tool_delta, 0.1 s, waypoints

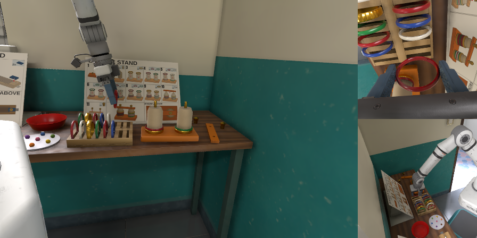R -226 167 696, 24 97 8, -18 -4 98, 67. Base. Camera 302, 2 32 95, 100 -7 0

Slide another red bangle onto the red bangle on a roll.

R485495477495512512496 B500500500
